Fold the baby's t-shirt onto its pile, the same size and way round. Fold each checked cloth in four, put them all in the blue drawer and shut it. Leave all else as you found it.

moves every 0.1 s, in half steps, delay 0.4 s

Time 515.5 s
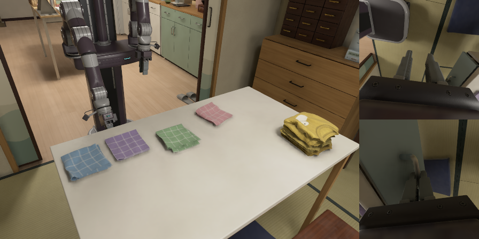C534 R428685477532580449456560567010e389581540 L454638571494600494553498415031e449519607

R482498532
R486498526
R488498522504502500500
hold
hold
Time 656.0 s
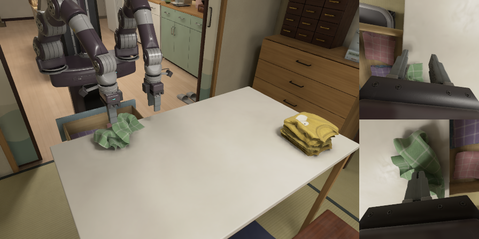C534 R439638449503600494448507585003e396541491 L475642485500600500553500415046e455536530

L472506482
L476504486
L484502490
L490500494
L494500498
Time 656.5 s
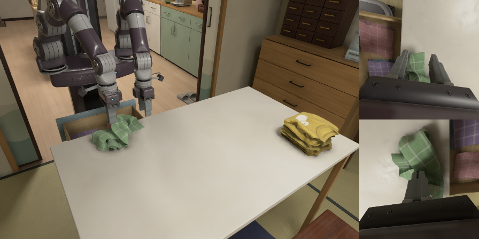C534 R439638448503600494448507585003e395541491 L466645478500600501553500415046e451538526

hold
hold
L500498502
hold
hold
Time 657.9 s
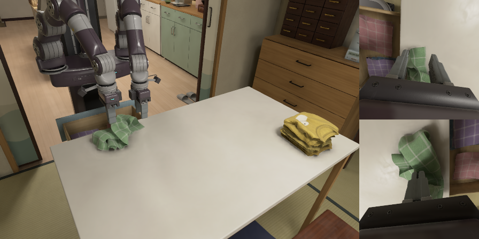C534 R439638448503600494448507585003e395541491 L463646476500600500551500414046e449540524

R494496500 L496508496498536498500
R494496500 L496508496498536498500
R494496500 L494506498500534500500
R494496498 L494506496500534500497
R494496498 L496508496500536500500
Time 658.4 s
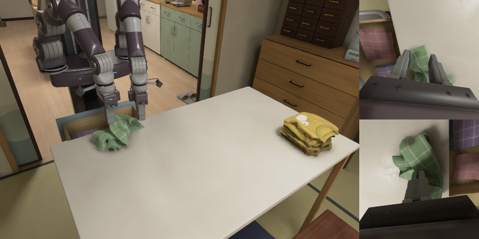C534 R437637447503600494448507585003e395540491 L462648475500600501527501404043e449541522

R494496500 L496508496500536500500
L496508496500534500500
L496508496500534500500
L496508496500534500500
L496508496500536500497
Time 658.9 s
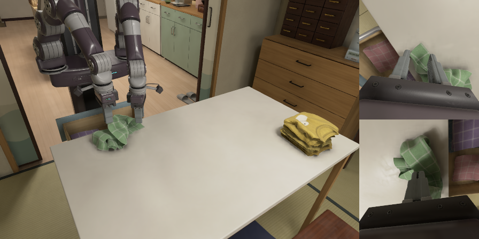C534 R436637447503600494448507585003e394540490 L461650474500600500493500400040e448543521

L496506496498536500500
L494506496498534500500
L494508498500534498500
L496508496500534498500
L496506496500530500500
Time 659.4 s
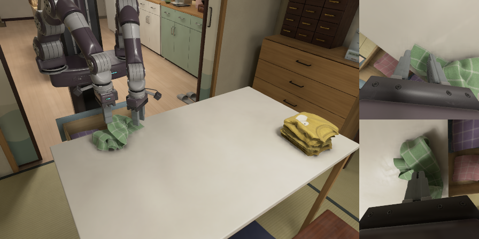C534 R436637447503600494448507585003e393539491 L460653472500600501460500408037e448546519

L496506498500526500500
L498504500500520500500
L498502500500512500500
L498506500498506500500
L498512500
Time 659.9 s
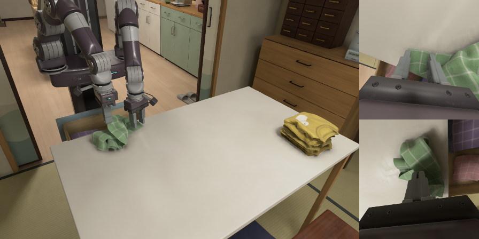C534 R436637447503600494448507585003e393539491 L459655471500600501434500425037e448548517

L500512502500500500500
L500510502
L500506502
L500502502
L500500502
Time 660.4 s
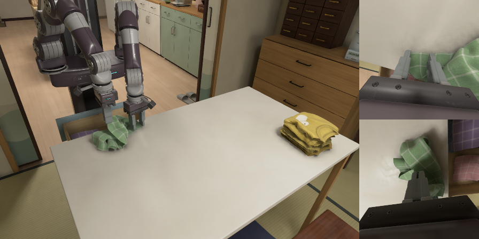C534 R436637447503600494448507585003e393539491 L459658470500600500428500431037e448549516

L498502502
hold
hold
L500502502500500500493
hold
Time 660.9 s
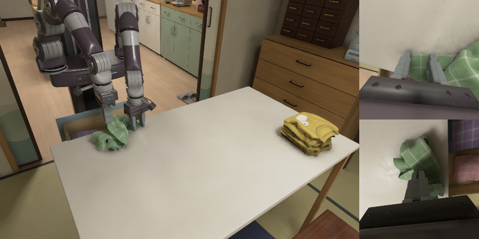C534 R436637447503600494448507585003e393539491 L459659470500600500428500430037e448551515

hold
hold
L498502502500500500495
hold
L500502502500500500494
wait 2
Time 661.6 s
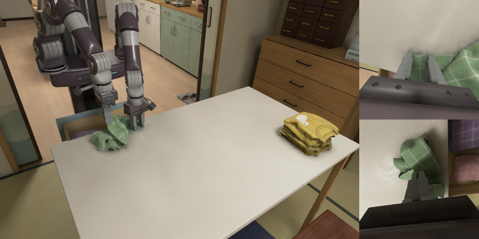C534 R436637447503600494448507585003e393539491 L459659470500600500428500430030e448551515

L500502502500500500494
hold
hold
L498502502500500500496
hold
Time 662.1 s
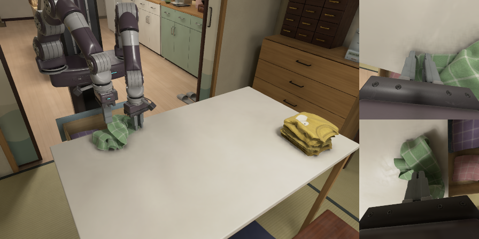C534 R436637447503600494448507585003e393539491 L459659470500600500428500431013e448551515

L498502502500500500497
hold
hold
L500502502
hold
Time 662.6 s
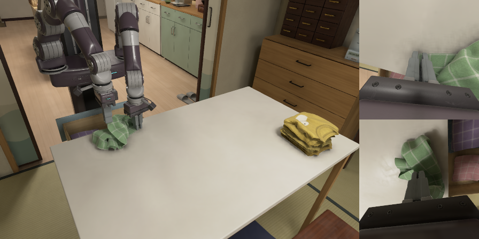C534 R436637447503600494448507585003e393539491 L459659470500600500428500431004e448551515

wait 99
R498498500 L500496502500496500500
L502492504500494500500
R496494502 L506484504500492500500
R496492502 L506476504500488500500
R494492502 L508472506500484500500
R494492502 L510472504500484498500
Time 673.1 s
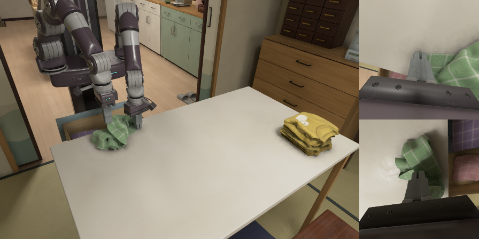C534 R435637447503600494448507585003e393539490 L459659470500600500429500429003e448551515

R494492502 L510472504500482500500
R494492500 L510472506500480500500
R494490500 L512472508498476500500
R494488500 L512470510498474500500
R494486500 L514468510498472502500
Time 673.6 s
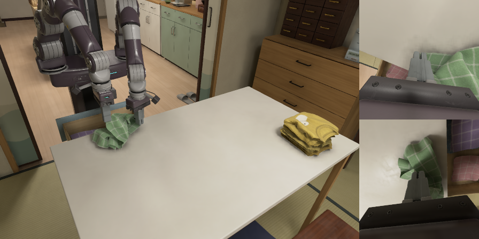C534 R434635447503600494448507585003e392538491 L461653471500600500439500421003e449547518

R492484500498500498500 L514468510498470502500
R492484502 L516468508498468500500
R492482502 L514466510498466500500
R492482500498500500500 L514464510498468500500
R494482500 L514466510498468500500
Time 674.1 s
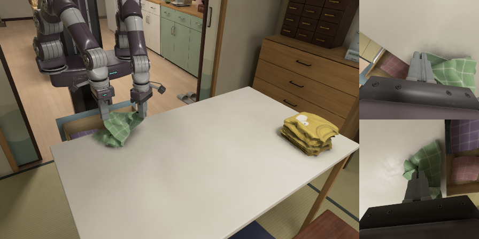C534 R433632446504600493448508585003e390536492 L465644473499600498463498407003e450541524

R494482500498500498500 L512464506496470500500
R494480500 L510464506496472500500
R494478502498500498500 L510464508496472500500
R494478502496500498500 L510466508496470500500
R494476500496500498500 L510464506496470500500
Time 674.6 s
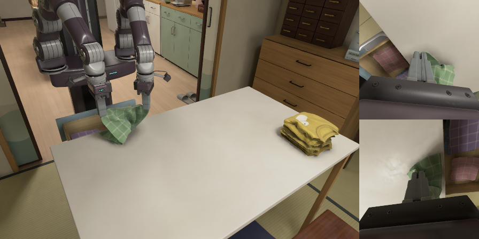C534 R431628446504600492448509585003e388534493 L469636475500600496490496401003e451536528

R494476500496500498500 L508462506494470500500
R494474500496500498500 L508462506492468498500
R494472502494500496500 L508462504492468498500
R494472502494500496500 L508462504492472498500
R494472500494500496500 L508462504492474496500
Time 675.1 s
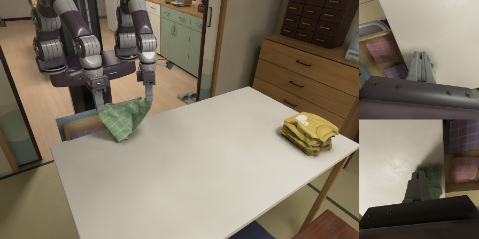C534 R430622446506599489448512584003e385531496 L472626476502600492518492402003e450531534

R496470498494500496500 L508460504492476494500
R496470500494500496500 L506462504492480494500
R496468500492500496500 L504464502490486496500
R498470498492500496500 L504464502490492496500
R500468498492500496500 L504462502492496494500
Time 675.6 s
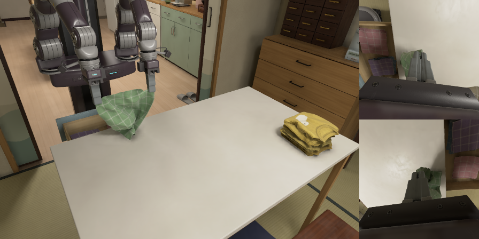C534 R428615446510598484448519584003e381526500 L474616477508599485544483412003e448525541

R500466496492500496500 L504460498492498494500
R500462494490500494500 L506458496490500492500
R502460492488500492500 L506458494488500492500
R504458490488500492500 L506456494486500492500
R504456490486500492500 L508456492486500492500
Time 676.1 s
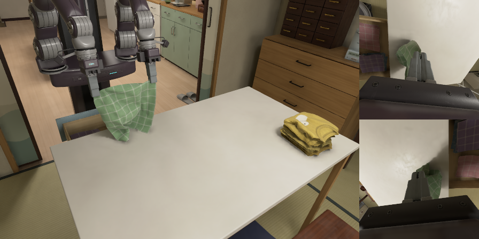C534 R428606445513596477449526582003e378523504 L476606477514596478552474418003e445521547

R504456488486500490500 L508456490488500492500
R506458488486500490500 L508458492488500492500
R506460488488500492500 L506462492488500492500
R504464492488500494500 L506466492488500492500
R504468492488500494500 L506468492490500492500
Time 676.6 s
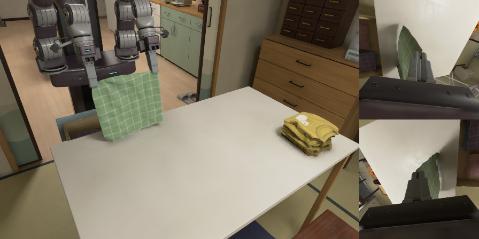C534 R429595442520592467451539578003e373520509 L478595475521592466549460422003e443518554

R504472494490500494500 L504474496492500494500
R502480496494500496500 L504482496494500496500
R500488496496500498500 L502488498496500498500
R500494498498500498500
L500496502
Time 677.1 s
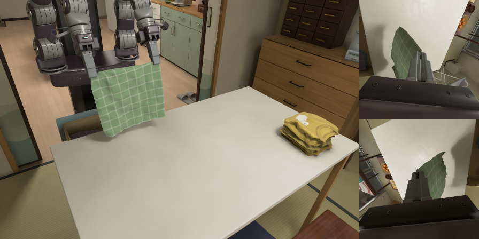C534 R431586439526586457454550573003e370518512 L480585472527586457546449427003e441516558

hold
hold
hold
hold
hold
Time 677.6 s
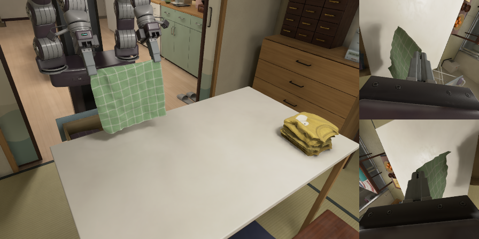C534 R431584438528585455455553572003e369517513 L481584472528585455545447428003e440516559

hold
hold
hold
hold
hold
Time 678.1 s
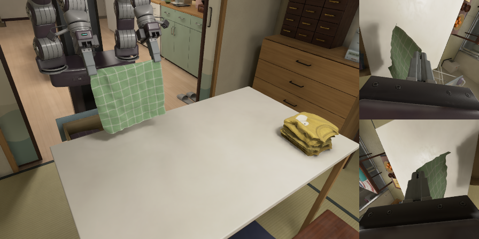C534 R431584438528585455455553572003e369517513 L481584472528585455545447428003e440516559

hold
hold
hold
hold
hold
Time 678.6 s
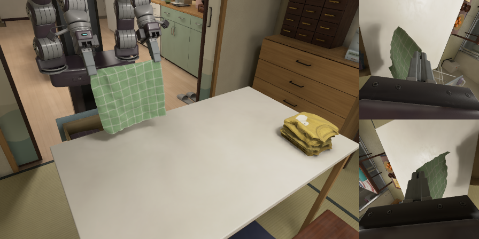C534 R431584438528585455455553572003e369517513 L481584472528585455545447428003e440516559

hold
hold
hold
hold
hold
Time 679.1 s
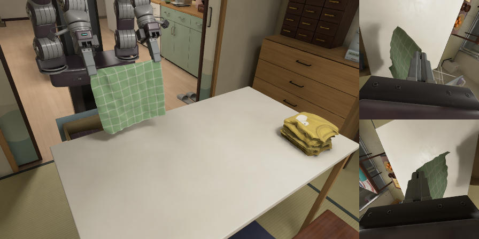C534 R431584438528585455455553572003e369517513 L481584472528585455545447428003e440516559

hold
hold
R504498494498500498500 L504498494498500498500
R510498482496500498500 L510500482496500498500
R520500466492500496500 L520502468494500496500
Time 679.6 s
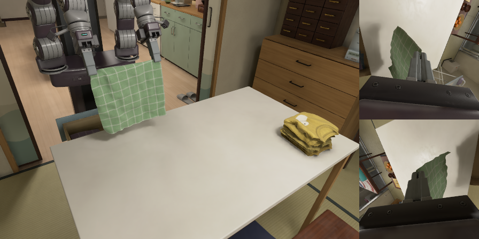C534 R431584438528585455455553572003e369517513 L481584472528585455545447428003e440516559

R528502454490500494500 L530500454490500494500
R537500444488500492500 L537500444488500492500
R543500436486500490500 L543500438486500490500
R547502430484500490500 L547502432484500490500
R547502428482500490500 L547504428484500490500
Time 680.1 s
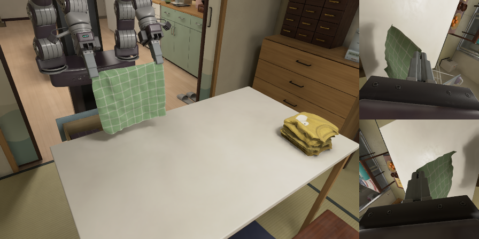C534 R434584433529583452456556570003e371518510 L484584466530583453544444430003e442517556

R547502428484500488500 L547504430484500490500
R543504432484500490500 L543504434484500490500
R537504442486500490500 L537504442486500492500
R533504450488500492500 L532504452488500492500
R524506464490500494500 L524506466490500494500
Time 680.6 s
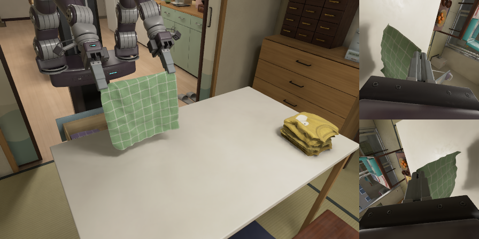C534 R446585414535574443461567563003e380526499 L496585447536574443539432438003e448524543

R514508478492500496500 L516508478494500496500
R506512492 L506512492
R500518502 L500516500
R496524506502500500500 L496524504500500500500
R496528506 L496530506502500502500
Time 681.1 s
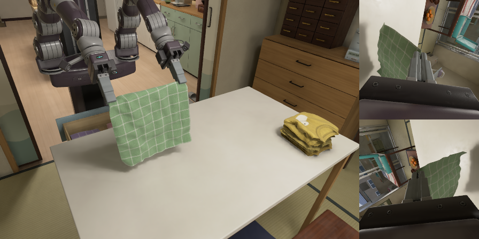C534 R455588400540565436466576556003e388535489 L505588433540566436535424445003e454533533

R496532506504500502500 L496532506
R496534508 L496534508504500502500
R492534512504500504500 L492534512504500502500
R488534518504500504500 L488536518504500504500
R484536524506500504500 L484536524506500504500
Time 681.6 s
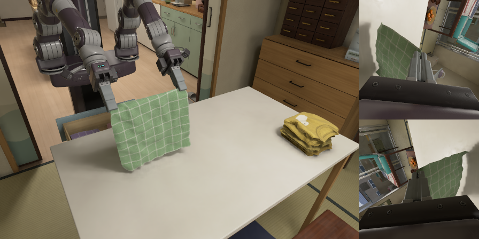C534 R455594400540566436466575556003e389537488 L505594433540566436535425444003e455535531

R480538530508500504500 L480538530508500504500
R476540536510500506500 L476540536508500506500
R474540540510500506500 L474542540510500506500
R474542544510500506500 L474542542510500506500
R472542546510500506500 L470544544512500508500
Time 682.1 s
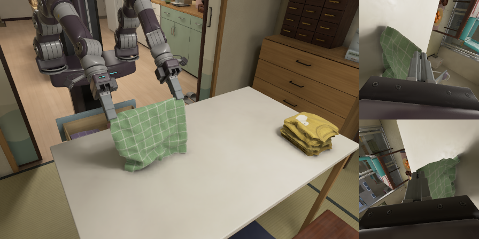C534 R452605404538570439463571560003e389538488 L502605437538570440537429441003e455536530

R470542546510500508500 L470542544512500508500
R470542544510500508500 L470542544510500506500
R472540542512500508500 L472538542510500506500
R474540540512500508500 L474540540512500508500
R476538538512500506500 L474540538512500508500
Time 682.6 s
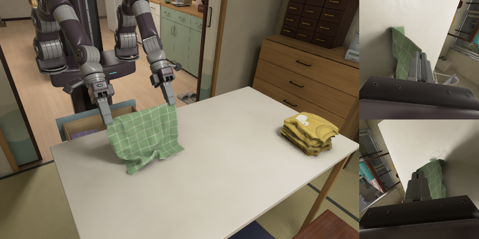C534 R446616415534577446459564566003e387536491 L495617448533578447541437434003e453534532

R478538538512500506500 L474542538512500506500
R476540540512500508500 L474540538512500508500
R474542542512500510500 L474542540512500508500
R474542542514500510500 L474544542514500508500
R474542542514500508500 L474544542514500510500
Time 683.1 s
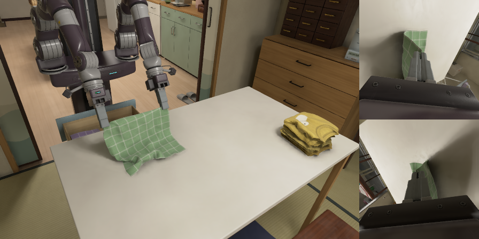C534 R439628425528584455456553572003e386535492 L489628459528585455545447428003e452533533

R474542542514500508500 L472544542514500510500
R474542542514500510500 L474540540514500508500
R474540540514500510500 L474538538514500508500
R476536536514500508500 L476538538514500508500
R478532534512500508500 L478534534512500508500
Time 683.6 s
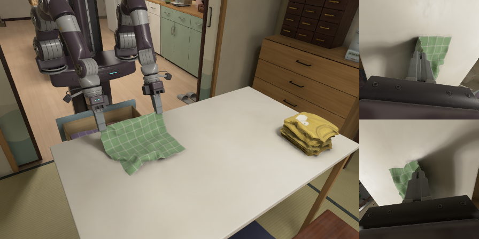C534 R432640436521591465452541578003e387536492 L482640470521591466549460423003e452534532

R480528532512500506500 L480530530510500508500
R484522526510500506500 L484524526508500506500
R488518520508500506500 L488518522508500504500
R490514516 L490512516506500504500
R492508510504500502500 L492508510504500502500
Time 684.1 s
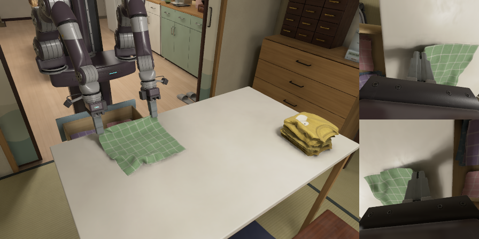C534 R425651447513597478449526582003e390540490 L475651481513597478551474418003e453538529

R496502506
hold
hold
hold
hold
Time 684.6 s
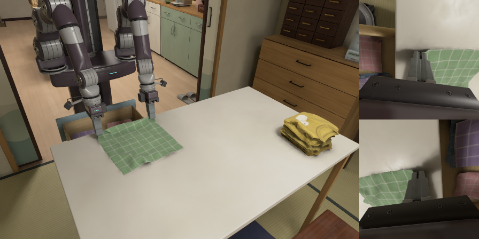C534 R423655450510598483448520583003e390541490 L473655484511598483552479417003e454539528

R498498502500500500510 L498498502500500500506
R496498506502500502516 L496498506502500502515
R494498508504500502500 L496498508504500504500
R494498510504500502500 L494500510504500504500
R492500514506500504500 L490500514506500502500
R488500520508500504500 L488498520508500504503
R484498524508500504500 L486498524508500506500
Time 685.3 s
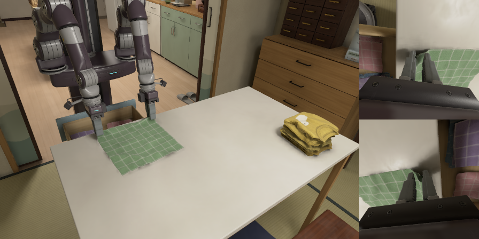C534 R423655451510598483448519583019e391541490 L473655484510598483552480417018e453539527

R484498526508500506504 L484500526508500506500
R486500522508500506500 L486500522508500504500
R490498516508500504503 L490498516506500504504
R492488508506500504500 L494488510506500504500
R494478502504500504504 L500476504504500502504
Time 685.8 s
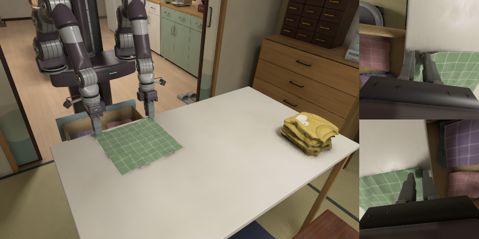C534 R420655456506599490448512584019e390540490 L470655489506599490553489416021e453538528

R496464498 L504464502504500502500
R496454494502500502503 L508454502504500502503
R496452494 L510452502
R498456492502500500500 L510456500
R500464486 L512464496
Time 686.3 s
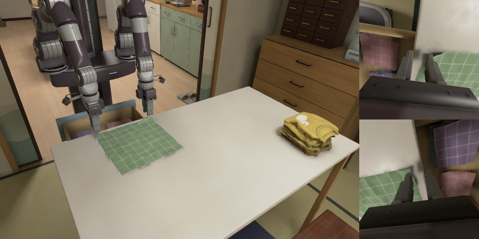C534 R418653458502600495447505585029e389539491 L468653492503600495553494415029e453537529

R502470480500500500505 L514472490500500500505
R506474474498500500500 L520474482
R510476468496500498500 L526474478498500498500
R514476464496500498500 L528476474496500496500
R516476460496500498504 L530476470494500496504
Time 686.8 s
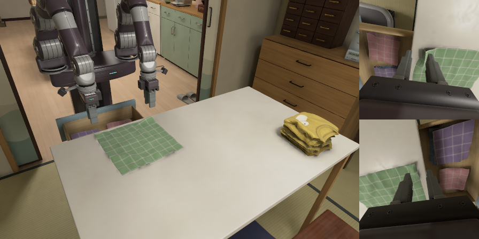C534 R417641456502600497447504585032e385533493 L471641492502600497553496415032e452531535

R516476456494500496500 L532476466494500496500
R516478456494500496500 L534478466
R518480458494500496500 L532480468496500498500
R516484460496500498503 L530482468494500496503
R514486466496500498500 L526484472494500496500
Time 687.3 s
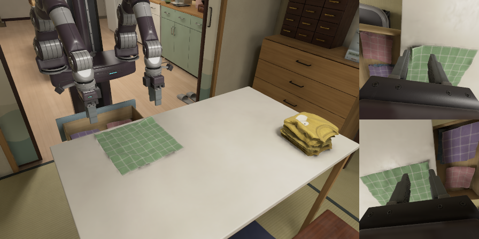C534 R421634446503600494447507585041e385534491 L478635485504600494553493416041e454532535

R512488472496500496500 L520488478
R508490480 L514490484496500498500
R504492488496500498500 L508494490
R502494494 L504496496
hold
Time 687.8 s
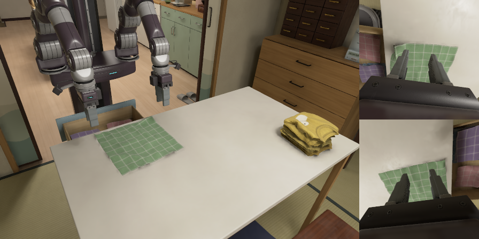C534 R425630434505599490448511584044e386537487 L487630475506599490553488416044e457534533

hold
hold
B503500500
B514499500
B528499501
